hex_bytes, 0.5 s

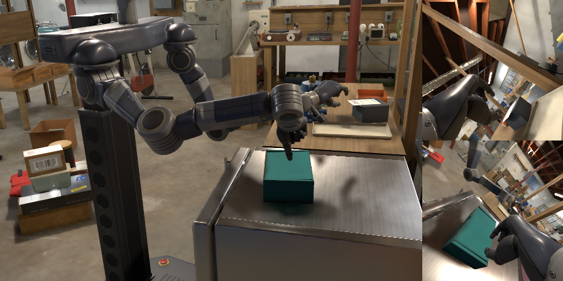R 187 437 1036, 17 97 19, 12 -21 97, 12, tips 15 28 124, 15 65 126, 6 44 74, -10 40 66, -22 39 60. L 469 438 1525, 65 47 59, -57 82 -2, 18, tips 15 -23 124, 15 -70 126, 7 -43 74, -10 -40 66, -21 -39 59. Base. Camera 1438, -2 36 93, 100 5 0

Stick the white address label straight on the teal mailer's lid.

800806800800800800DE780080080080080080080080080080080080080080080055B868D24800800800CF7800800800800800800800800800800800800800800800800800800
